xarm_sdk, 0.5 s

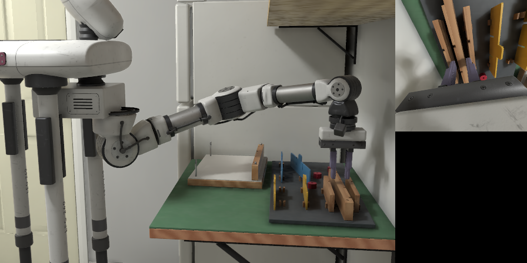R 853 -44 965, 0 1 -100, -100 0 0, 24. Base. Camera 654 -1289 1303, -14 97 -18, 99 14 -1
arm.set_servo_cartesian([852.7, -43.8, 965.2, 179.8, 0.3, -89.8])
arm.set_gripper_position(185)
base.move(0.0, 0.0, 0.0)

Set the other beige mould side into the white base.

arm.set_servo_cartesian([852.6, -43.9, 938.8, 179.8, 0.3, -89.8])
